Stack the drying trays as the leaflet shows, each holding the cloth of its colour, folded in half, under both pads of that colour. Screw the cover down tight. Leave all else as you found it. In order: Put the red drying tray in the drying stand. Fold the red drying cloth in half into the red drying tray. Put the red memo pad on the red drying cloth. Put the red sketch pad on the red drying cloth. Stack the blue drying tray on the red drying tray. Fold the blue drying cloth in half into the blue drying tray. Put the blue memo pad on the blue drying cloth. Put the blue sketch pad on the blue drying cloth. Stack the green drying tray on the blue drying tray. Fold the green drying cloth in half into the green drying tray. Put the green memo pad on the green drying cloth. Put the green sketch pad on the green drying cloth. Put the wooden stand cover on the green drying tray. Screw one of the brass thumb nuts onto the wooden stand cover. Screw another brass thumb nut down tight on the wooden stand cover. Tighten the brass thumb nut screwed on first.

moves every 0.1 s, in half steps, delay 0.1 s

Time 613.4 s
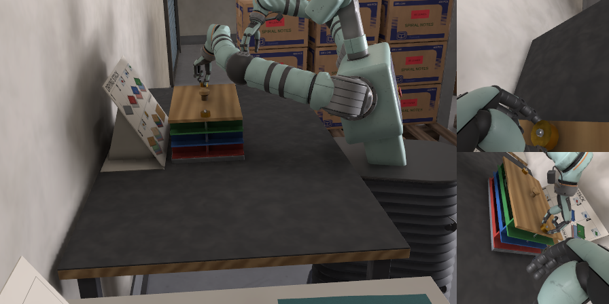C523 R519598734499600500434500425045t513511605i517568605m503568605e603569746 L473615684500600500576500435009t504474603i519443606m506463559e508581596

Lt498501500i503502499
Lt497505501i503499500
Li503498500
Lt501506500i499498500
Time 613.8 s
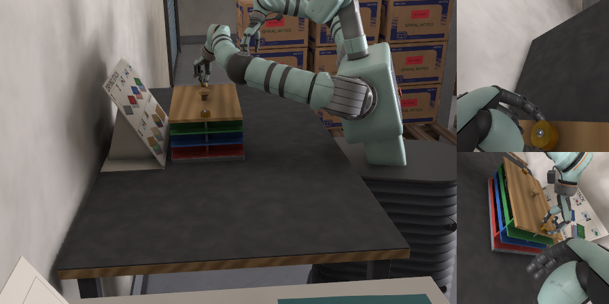C523 R519598734499600500434500425045t513511605i517568605m503568605e603569746 L473615684500600500576500435012t501477604i524442605m506463559e508581596

Lt507505500i494497500
Lt511504500i489497500
Lt511503500i490498500
Lt507498499i494503499
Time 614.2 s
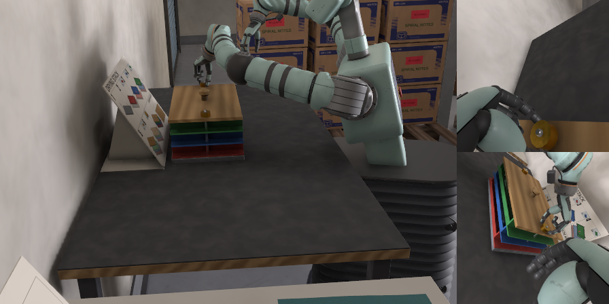C523 R519598734499600500434500425045t513511605i517568605m503568605e603569746 L473615684500600500576500435019t511482604i514439606m506463559e508581596

Lt503490498i499510498
Lt501484497i502516497
Lt498486497i503516497
hold
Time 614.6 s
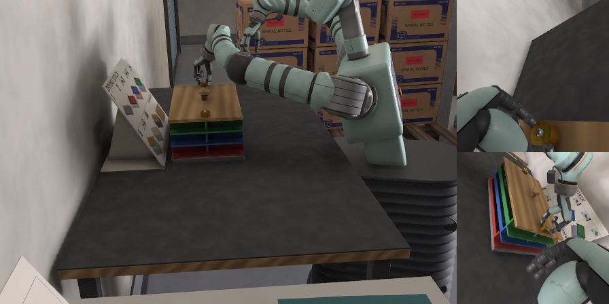C523 R519598734499600500434500425045t513511605i517568605m503568605e603569746 L473615684500600500576500435013t513478604i513442605m506463559e508581596

Lt498487497i502515496
hold
Lt499487496i502515495
hold
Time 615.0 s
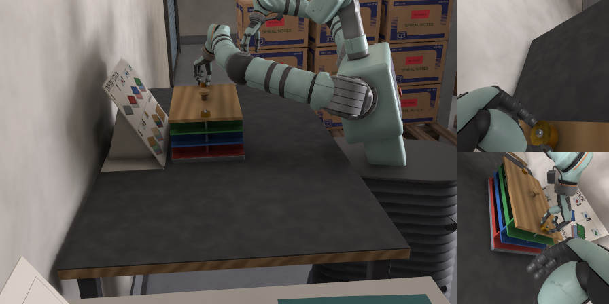C523 R519598734499600500434500425045t513511605i517568605m503568605e603569746 L473615684500600500576500435012t511477604i512443605m506463559e508581596

Li503515495
Li503515496
Lt499486497
Lt500501500i502501500
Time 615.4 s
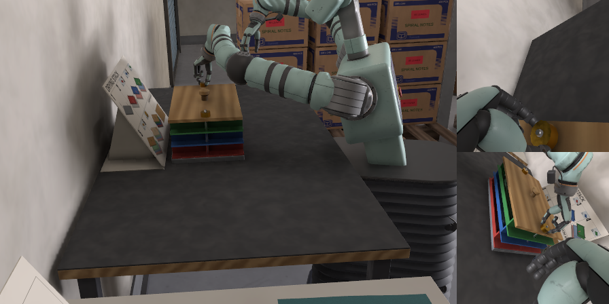C523 R519598734499600500434500425045t513511605i517568605m503568605e603569746 L473615684500600500576500435012t509477604i514442605m506463559e508581596

Lt500503500i501498500
Lt500505500i501497500
Lt501504500
Lt502503500i498499499
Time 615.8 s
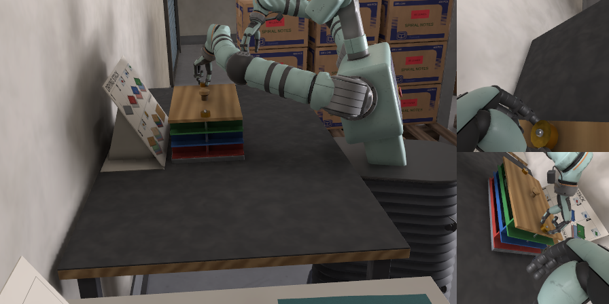C523 R519598734499600500434500425045t513511605i517568605m503568605e603569746 L473615684500600500576500435018t509481604i516439606m506463559e508581596

Lt504502500i497499499
Lt504501500i496499500
Lt503498500i498502500
Lt502492499i500508499
